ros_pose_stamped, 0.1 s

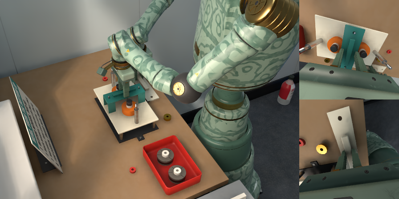R 329 -206 20, 0 0 -100, -95 -31 0, 17. L 402 -11 123, 0 0 -100, 32 -95 0, 34. Base. Camera 440 1019 1059, -9 -72 -69, -99 13 0
right_pose: {position: {x: 0.3293, y: -0.2058, z: 0.0197}, orientation: {x: 0.811, y: -0.585, z: 0.003, w: 0.001}}
right_gripper: {position: 0.0172}
left_pose: {position: {x: 0.4016, y: -0.0106, z: 0.1230}, orientation: {x: 0.987, y: 0.162, z: -0.002, w: 0.001}}
left_gripper: {position: 0.0339}
base: {forward: 0.0000, left: 0.0000, turn_left: 0.000}

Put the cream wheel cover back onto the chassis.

right_pose: {position: {x: 0.3286, y: -0.2057, z: 0.0223}, orientation: {x: 0.811, y: -0.585, z: 0.002, w: 0.000}}
right_gripper: {position: 0.0000}
left_pose: {position: {x: 0.4021, y: -0.0097, z: 0.1256}, orientation: {x: 0.987, y: 0.162, z: -0.002, w: 0.001}}
